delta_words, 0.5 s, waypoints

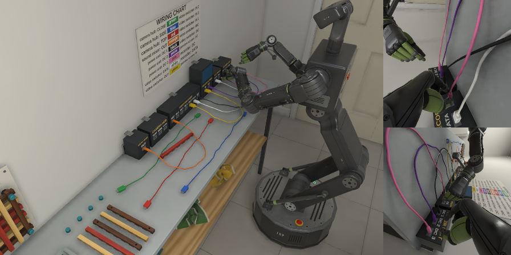R 317 962 1907, -70 61 37, -48 -1 -88, 10, tips 15 29 124, 15 64 125, 6 44 74, -10 40 66, -21 39 60. L 195 1018 1796, -68 59 43, -54 0 -84, 0, tips 15 -37 125, 17 -59 126, 7 -45 63, -10 -43 56, -22 -42 51. Base. Camera 1911, -1 62 78, 100 1 0

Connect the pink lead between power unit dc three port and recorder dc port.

R right 0 tipaway 1 open 1t500500500i500501500m500499500r500500499l500500500 L left 8 down 2 away 6 cw 1 open 1t502486496i501514495m500500500r500500500l500500500 B500500500
